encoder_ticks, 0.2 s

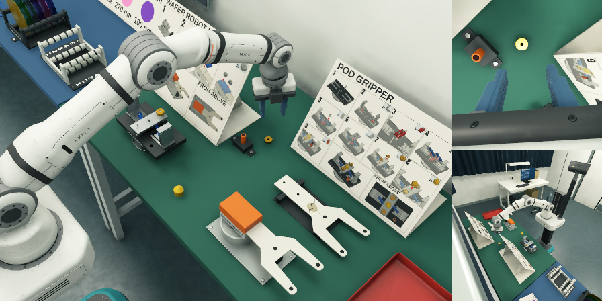R joints 5 59 58 0 60 118, 780 -66 140, 5 0 -100, 83 -55 5, 46. Torso joints 605. Base. Camera 24 -737 1142, 42 49 -76, 75 -66 0
2108,2723,2703,2050,2730,3393,46,605,0,0,2048

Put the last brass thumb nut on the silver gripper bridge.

2115,2787,2649,2051,2741,3374,46,605,0,0,2048
